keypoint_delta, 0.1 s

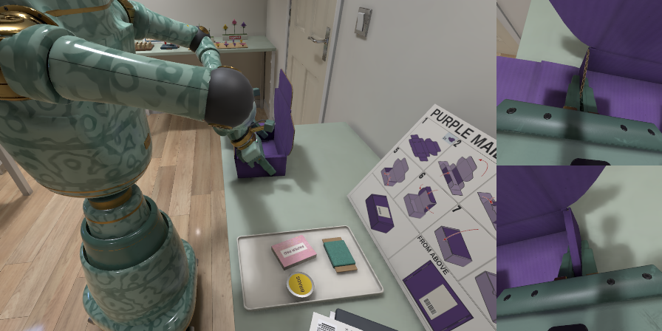R 63 479 659, 59 81 4, 7 0 -100, 9. L 53 475 870, 68 73 3, 4 0 -100, 2. Base. Camera 505, -1 58 82, 100 1 0

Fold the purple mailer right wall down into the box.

R497517502501501510503499480 L500503499499501503499501494 B500500500
